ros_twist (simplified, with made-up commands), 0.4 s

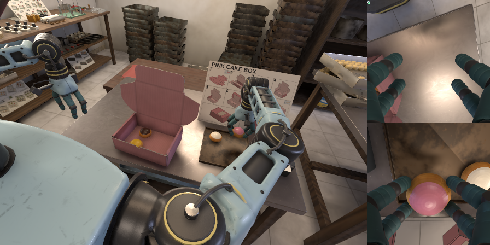R 608 -366 927, 0 0 -100, -3 100 0, 40, tips 19 -28 131, 19 28 131, -19 28 131, -19 -28 131. L 419 267 1020, 0 0 -100, 34 94 0, 62, tips 18 39 131, 19 -39 131, -19 -39 131, -19 39 131. Base. Camera -1 -233 1447, 74 14 -66, 25 -97 8

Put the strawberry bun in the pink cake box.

right_twist: {linear: {x: -0.007, y: 0.015, z: 0.043}, angular: {x: 0.00, y: -0.01, z: 0.00}}
right_gripper: {position: 0.038}
right_thumb: {thumb_x: 0.000, thumb_y: 0.000, thumb_z: 0.000}
right_index: {index_x: 0.000, index_y: 0.000, index_z: 0.000}
right_middle: {middle_x: 0.000, middle_y: 0.000, middle_z: 0.000}
right_ring: {ring_x: 0.000, ring_y: 0.000, ring_z: 0.000}
left_twist: {linear: {x: 0.000, y: 0.000, z: 0.000}, angular: {x: 0.00, y: 0.00, z: 0.00}}
left_gripper: {position: 0.062}
left_thumb: {thumb_x: 0.000, thumb_y: 0.000, thumb_z: 0.000}
left_index: {index_x: 0.000, index_y: 0.000, index_z: 0.000}
left_middle: {middle_x: 0.000, middle_y: 0.000, middle_z: 0.000}
left_ring: {ring_x: 0.000, ring_y: 0.000, ring_z: 0.000}
cmd_vel: {linear: {x: 0.000, y: 0.000}, angular: {z: 0.000}}
